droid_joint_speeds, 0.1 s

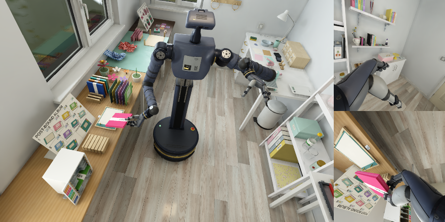R joints -3 18 -14 104 -39 -93 -88, 414 -430 178, 23 -97 4, 12 -1 -99, 10, tips 16 34 124, 24 60 125, 6 58 125, -10 42 56, -22 42 51. L joints 59 73 -29 141 37 -99 123, 494 330 596, 78 -23 -58, -41 -89 -20, 96, tips 15 12 123, 21 -106 124, 4 -106 125, -13 -107 122, -28 -104 102. Torso joints 816. Base. Camera 1277 -161 1263, -68 1 -74, -6 100 8

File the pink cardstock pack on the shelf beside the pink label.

[0.47, -0.21, -0.55, -0.72, -0.45, -0.09, -0.19, 1.00, 0.000, 0.000, 0.000, -0.009, -0.014, -0.002, 0.010, 0.003, 0.005, 0.005, 0.015, -0.006, 0.000, 0.000, 0.000, 0.00, 0.00, 0.00, 0.00, 0.00, 0.00, 0.00, 0.00, 0.000, 0.000, 0.000, 0.000, 0.000, 0.000, 0.000, 0.000, 0.000, 0.000, 0.000, 0.000, 0.000, 0.000, 0.000, 0.000, 0.000, 0.000, 0.00]
